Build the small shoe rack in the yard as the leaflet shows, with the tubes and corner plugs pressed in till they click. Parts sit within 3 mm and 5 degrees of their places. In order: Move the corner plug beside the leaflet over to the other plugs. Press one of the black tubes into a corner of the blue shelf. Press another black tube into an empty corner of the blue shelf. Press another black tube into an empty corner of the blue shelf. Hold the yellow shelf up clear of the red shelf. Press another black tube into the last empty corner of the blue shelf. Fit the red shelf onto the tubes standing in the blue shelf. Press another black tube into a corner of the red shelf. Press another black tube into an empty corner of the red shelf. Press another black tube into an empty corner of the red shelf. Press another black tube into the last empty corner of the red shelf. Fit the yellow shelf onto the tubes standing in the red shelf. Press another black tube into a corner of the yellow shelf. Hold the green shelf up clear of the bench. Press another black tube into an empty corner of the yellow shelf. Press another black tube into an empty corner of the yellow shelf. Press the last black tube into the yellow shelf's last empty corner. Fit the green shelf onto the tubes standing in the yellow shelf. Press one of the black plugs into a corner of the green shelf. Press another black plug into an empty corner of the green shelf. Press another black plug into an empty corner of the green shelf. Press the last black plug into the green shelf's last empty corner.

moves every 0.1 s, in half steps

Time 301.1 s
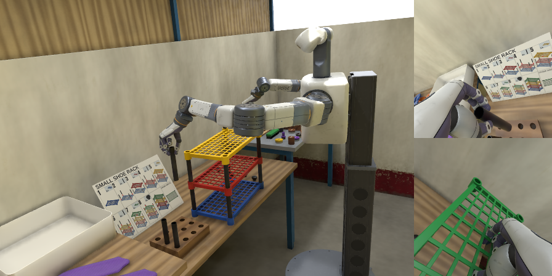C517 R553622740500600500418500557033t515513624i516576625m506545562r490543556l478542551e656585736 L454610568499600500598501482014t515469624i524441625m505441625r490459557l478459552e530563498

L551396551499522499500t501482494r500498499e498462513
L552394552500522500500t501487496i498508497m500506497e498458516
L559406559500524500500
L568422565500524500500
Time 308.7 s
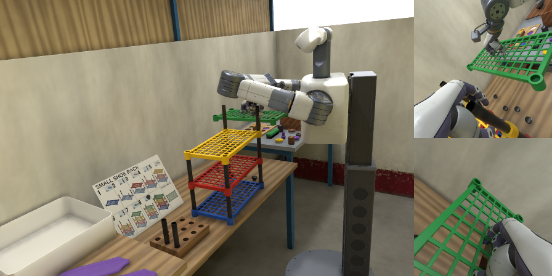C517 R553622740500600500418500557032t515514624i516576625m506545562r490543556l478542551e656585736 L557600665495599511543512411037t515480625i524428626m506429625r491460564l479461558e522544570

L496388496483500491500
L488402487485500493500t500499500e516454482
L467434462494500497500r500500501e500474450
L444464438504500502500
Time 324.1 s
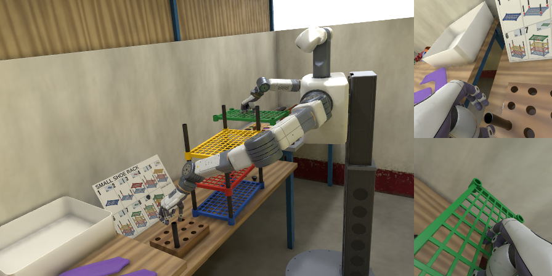C517 R553622740500600500418500557032t515514624i515577625m506545562r490543556l478542551e656585736 L452669529500600501598499517035t515478625i524428626m506428625r491460566l479461559e539586488

L500548500
L499538501
L500522500
hold
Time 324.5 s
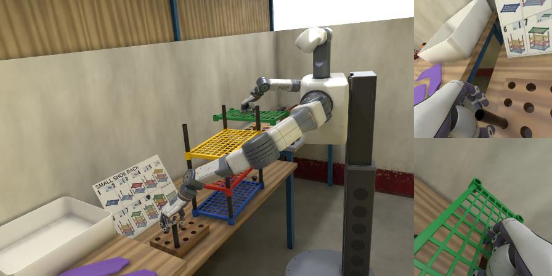C517 R553622740500600500418500557032t515514624i515577625m506545562r490543556l478542551e655585736 L452675529500600501598500518035t515478625i524428626m506428625r490460566l479461559e537588490

hold
L500500500
hold
L500502500t500494500i500506500m500504500
L501504499
L503506497i500506500m500504500
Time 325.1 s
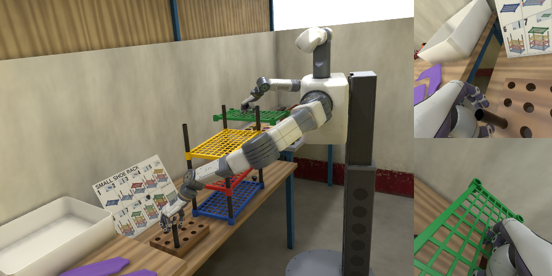C517 R553622740500600500418500557032t515514624i515577625m506545562r490543556l478542551e655585736 L452676529500600501598500518027t515474625i524433626m506431625r491460566l479461559e537589490

Lt500495500i500506500m500504500
Lt500495500i500506500m500504500
Li500506500m500504500
Lt500500499i500502499m500504500
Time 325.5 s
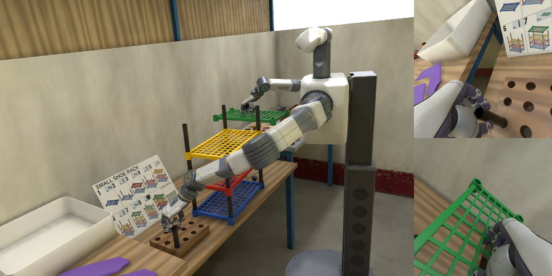C517 R553622740500600500418500557032t515514624i515577625m506545562r490543556l478542551e656585736 L452676529500600501598500518019t515470625i524438626m506435625r491460566l479461559e537589490

Lm500504500
L500486500m500504500
L500462500m500505500
L500434500t500495499i499502499m500501499
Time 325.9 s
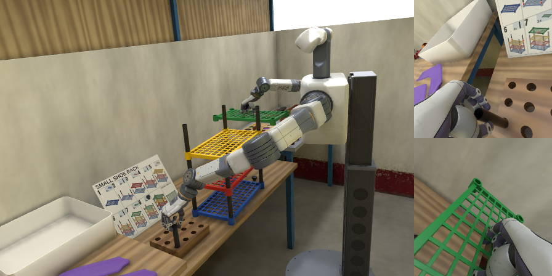C517 R553622740500600500418500557032t515514624i515577625m506545562r490543556l478542551e656585736 L452675529500600500598500518018t515472624i524439625m506439625r490460566l479461559e537588489

L503412503500502500500t501487497i499506499m500504498r500499498l500499498
L512398510500510500500t502479494i498509497m500507496r500500497l501500497
L525392520500524500500t502482495m500507497l501499497
L533392529500536500500t501487496i499507497m500506497r499500497l501499498e538462464
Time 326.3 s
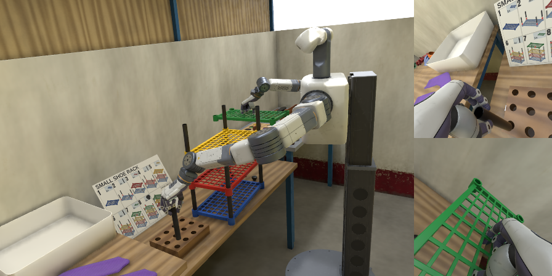C517 R553622740500600500418500557032t515514624i515577625m506545562r490543556l478542551e656585736 L454658530500600500599500514014t515469624i524440625m506440625r491460563l479461557e542582484

L539390535500542500500t501485496i499508498m500507497r499500497l500500498e535460467
L540390536500542500500t501483494i498509497m500508496l500500498
L543392536500542500500t501481494i498510497m500509496r500499497l500500498
L542390535501544499500r500499497l500499498
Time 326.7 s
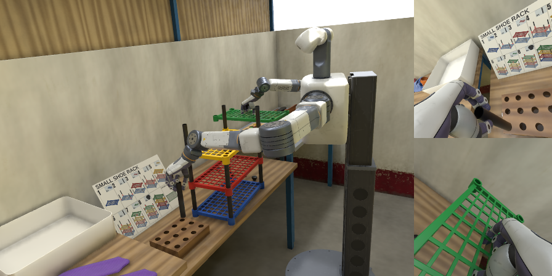C517 R553622740500600500418500557032t515514624i515577625m506545562r490543556l478542551e656585736 L462634537499600500599501483014t515469624i524440625m506440625r490460560l479460554e549575478

L542392535501544499500m499509496l500499498
L543392536501544499500r500499498l500499498
L543396539500542500500
L546402542499542499500
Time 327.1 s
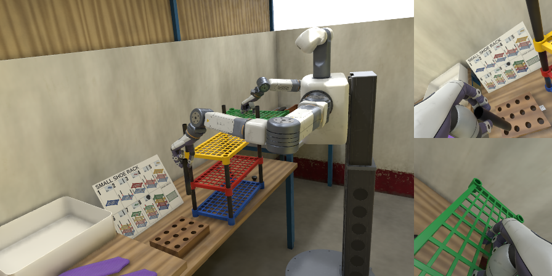C517 R553622740500600500418500557032t515514624i515577625m506545562r490543556l478542551e655585736 L470613545499600501590501455014t515469624i524440625m506440625r490458557l478459552e552572476

L548410545499542499500t502481493r500499499l500499499
L554420548500542500500
L558428550501542499500
L562438554501544499500e488482508
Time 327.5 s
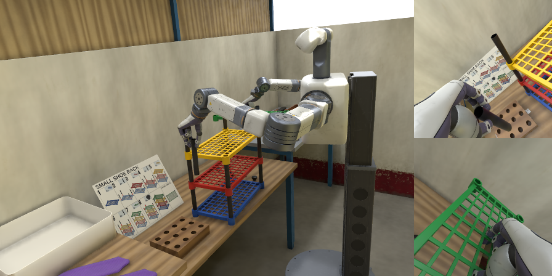C517 R553622740500600500418500557032t515514624i515577625m506545562r490543556l478542551e655585736 L481597554499600500574501432014t515468624i524440625m506440625r490458556l478458551e551570477

L566448558501544499500e486482511
L568460563500542500500e486484511
L573470565500542500500e483488514
L577476570500542500500t502485495i498509497m500507497r500499499e478488518
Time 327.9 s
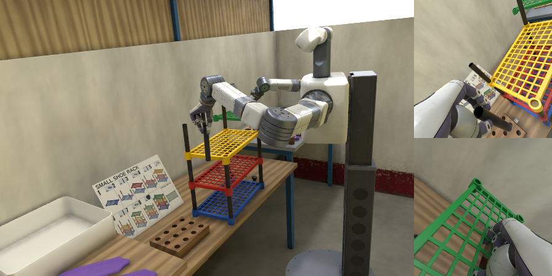C517 R553622740500600500418500557032t515514624i515577625m506545562r490543556l478542551e656585736 L492589564499600500554501416014t515468624i524440625m506440625r490458556l478458551e548566479

L580486570500542497500t502487496i498508497m500506497e475488521
L573494565500536497500t502485495m500507497
L558500552501528499500t502487496m500506497
L537502533500518500500t501488497i499507498
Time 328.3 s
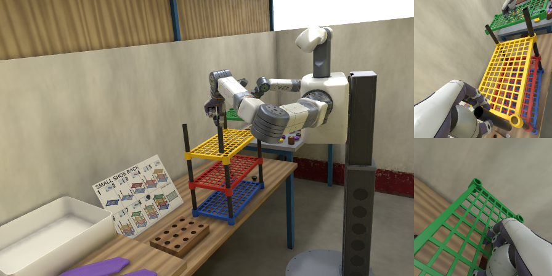C517 R553622740500600500418500557032t515514624i515577625m506545562r490543556l478542551e656585736 L508586578500600500529500404014t515469624i524440625m506440625r490457556l478458551e543564483

L517502515
L506500503m500505498
L501500499501500499500
hold
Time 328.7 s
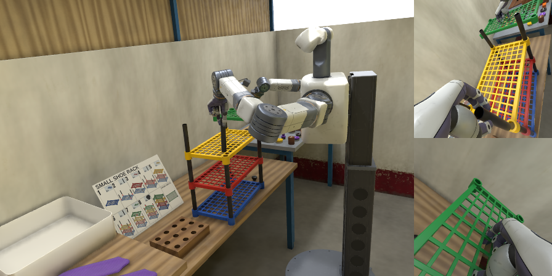C517 R553622740500600500418500557032t515514624i515577625m506545562r490543556l478542551e656585736 L510586580500600500525500403015t515469624i524440625m506440625r490457556l478458551e542564484

hold
L500510500503500497500
L500520500504500493500
L500526500504500493500
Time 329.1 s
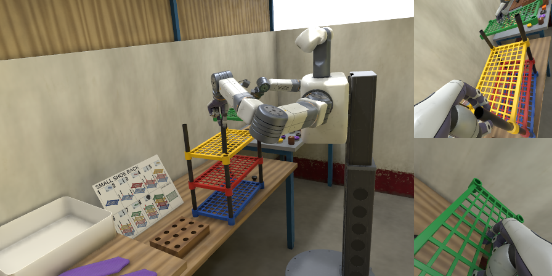C517 R553622740500600500418500557032t515514624i515577625m506545562r490543556l478542551e656585736 L510588580502600502525501403015t515469624i524440625m506440625r490457556l478458551e543565483

L500524500
L500524500
L501524499
L500516500
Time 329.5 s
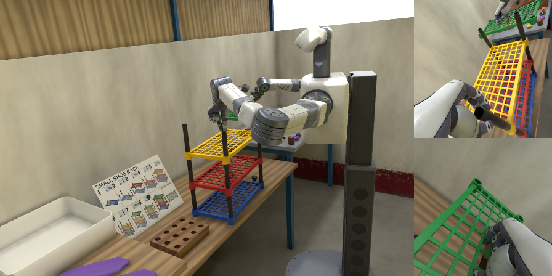C517 R553622740500600500418500557032t515514624i515577625m506545562r490543556l478542551e656585736 L510592580504600503525502403015t515469624i524440625m506440625r490457556l478458551e543567483

L500506500
hold
hold
L501512499504500502500t501493498i499504499m500503499
L500528497511500506500t500501500i500501500m500501500
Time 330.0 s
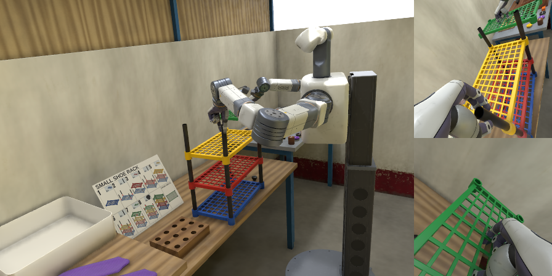C517 R553622740500600500418500557032t515514624i515577625m506545562r490543556l478542551e656585736 L510594580504600503525502403015t515469624i524440625m506440625r490457556l478458551e544568482

L500556497518500510500t500502500i500498500m500498500
L502576496524500513500t500504500i500496500m500496500
L503582494
L502568496
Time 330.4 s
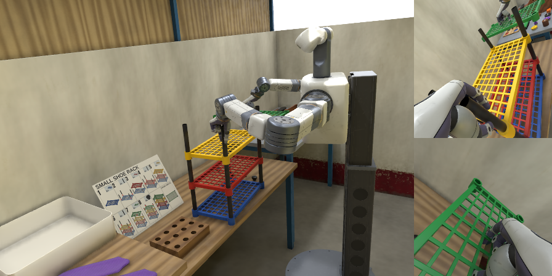C517 R553622740500600500418500557032t515514624i515577625m506545562r490543556l478542551e656585736 L510607580497599516525516404022t515473624i524437625m506436625r490457556l478458551e552573476

L500550497499500501500t500499500i500497500m500498500r500502504l501502502
L501544499494500500500t500499500l500501503
L502544496r500502507l501502506
Lm500499500l500501504
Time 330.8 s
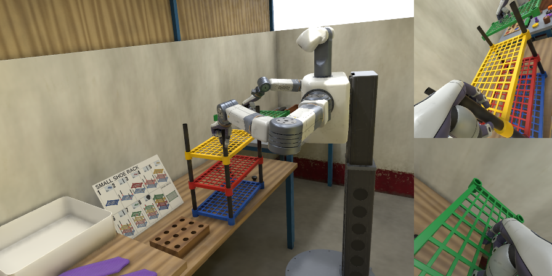C517 R554622740500600500418500557032t515514624i515577625m506545562r490543556l478542551e656585736 L510610580495599516525517405024t515473624i524434625m506434625r490459560l478460554e552573476

L499544496i499500500r500500503
Lr500500502l500500502
Lr500500502
Lt500498500i500502500m500502500r500501503l501501503
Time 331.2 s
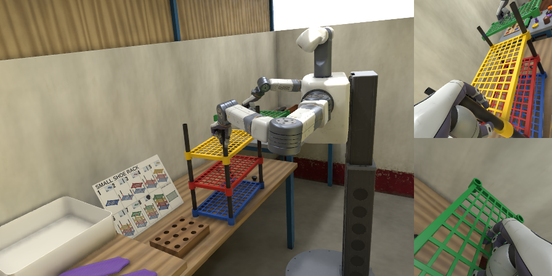C517 R554622740500600500418500557032t515514624i515577625m506545562r490543556l478542551e656585736 L510610580495599516525517405024t515473624i523434625m506434625r490459564l478460558e552574476

L499536496t500496500i500505500m500504500
L500526497497500497500t500496500m500504500
L499514499t500501500i500505500m500504500
L499504499501500499500t500501500i500505500m500504500
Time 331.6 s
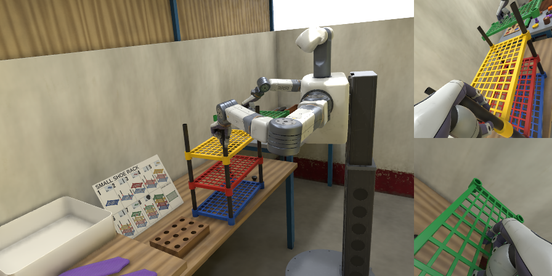C517 R553622740500600500418500557032t515514624i515577625m506545562r490543556l478542551e656585736 L510609580496599516525517405019t515472624i524439626m506438625r490460566l479461560e552574476

L500498500i500506500m500504500
L500496500t500497499i500502499m500500499
L500494500t501491498i499503498m500502498r500499498l500499499
L500490500t501486496i499505497m500505497r500500497l501500497
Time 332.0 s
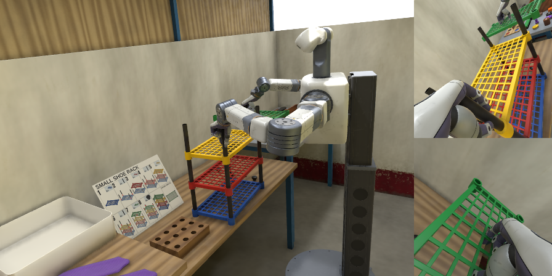C517 R553622740500600500418500557032t515514624i515577625m506545562r490543556l478542551e656585736 L510609580496599517525517405017t515471624i524440625m506439625r490460565l479461559e552574476

L501490499t501485496i499507497
Lm500506498r500500497l501500497
Lr500500497l500500497
Li498507498
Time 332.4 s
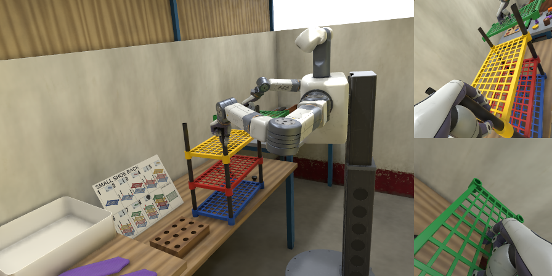C517 R553622740500600500418500557032t515514624i515577625m506545562r490543556l478542551e656585736 L510608580496599516525517405015t515470624i524440625m506439625r491460561l479461555e552573476

Lr500500497l500500498
Lt501485496i498508498m499507497l500499498
Re499516499 Lr500500497l500499498
Re493536496 Li499509497r499499498l500499498e501492499
R499498499e489548494 Lt501487496i499507497m500506497
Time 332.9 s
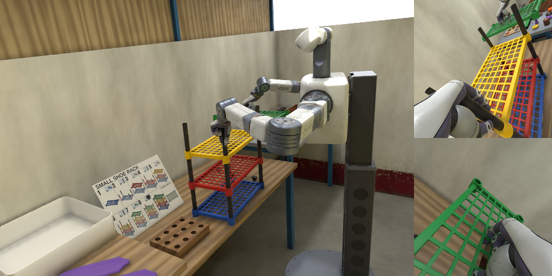C517 R553622740500600500418500557032t515514624i515577625m506545562r490543556l478542551e655588736 L510608580496599516525517405015t515470624i524441625m506440625r490460558l479460552e552573476

R489486497e479522501 L499500499t500495499i499503499m500503499r500500501l501500500
R475472497 L500504500t500501500i499499500m500499500l500500501
R462456495t502517498 L499506499t500503500i500497500m500497500
R451446495e418544504 Lt500504500i500495500m500495500
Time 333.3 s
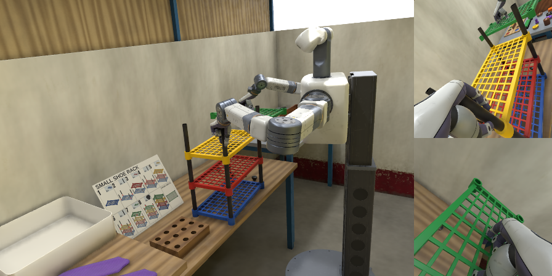C517 R549618739500600500418500557032t515514624i515577625m506545562r490543556l478542551e649591736 L510608580496599516525517405019t515472624i524439626m506438625r490460559l479460553e552573476

R444440493e394566496 Lt500508500i500488500m500490500r500500502l500500502
R435432493e379552491 L501490501499500499500t500505500i500491500m500492500r500500504
R425420491 L501466501496500498500r500501503l501502503
R415408487 L500436500490500498500r500500502l501502503
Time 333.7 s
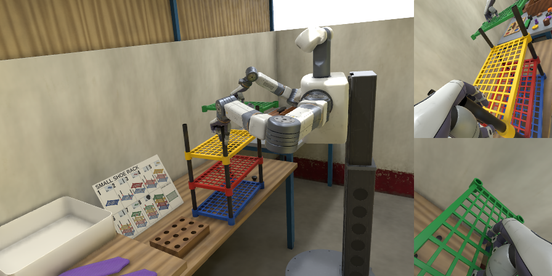C517 R537605738500600500418500557032t516513624i515577625m506545562r490543556l478542551e627600735 L510606580496599515525516404034t515478624i524429625m506429625r491460562l479460555e552572476

R414404482 L499406501483500497500r500500502
R414404479 L499390499482500495500l500500502
R416406472 L497390494482502495500r500500502
R419408458 L495410474485508495500
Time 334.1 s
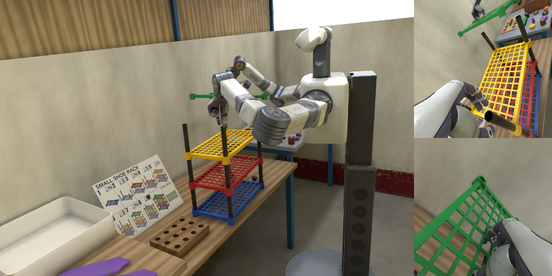C517 R518585733501600500418501557032t517513624i515577625m506545562r490543556l478542551e601594731 L510584579499600503524503403034t515478624i524429625m506429625r491460564l479462558e544566482

R424412440e406428468 L487438443490518498500r499500502l500500501
R435424429501494501500t499517498e431426474 L481476413496528498500e527504477
R451440425501484501500e458436482 L477514395500536500500r500499501l500499501e543518464
R468460428500470500500e472460485 L479548396500538500500e546522464
